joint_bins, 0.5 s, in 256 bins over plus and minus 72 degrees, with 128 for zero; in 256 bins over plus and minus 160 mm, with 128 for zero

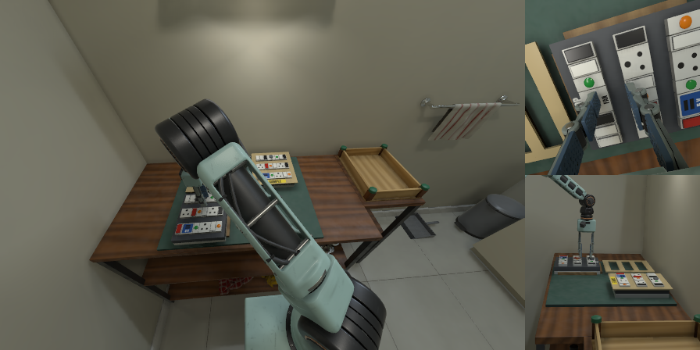R joints -47 48 -16 81 14 54 118, 495 347 103, -1 -1 -100, -100 0 1, 41. Torso joints 420. Base. Camera 2 129 710, 71 -5 -70, -8 -100 0

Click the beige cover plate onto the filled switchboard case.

143 158 129 71 129 154 125 75 128 128 128 128
